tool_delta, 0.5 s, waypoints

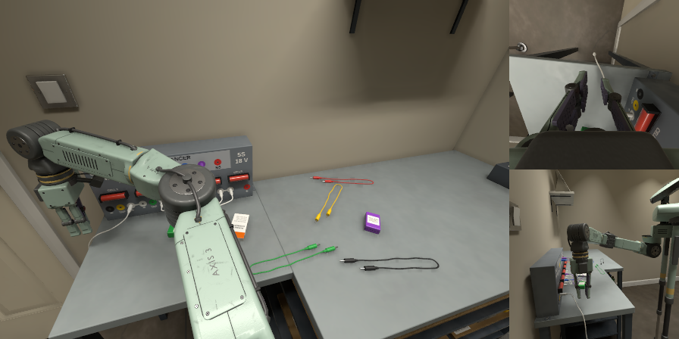R -465 428 408, -4 100 -3, -35 1 94, 23. Base. Camera 518, 0 53 85, 100 0 0

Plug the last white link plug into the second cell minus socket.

R504517518499494482508 B500500500
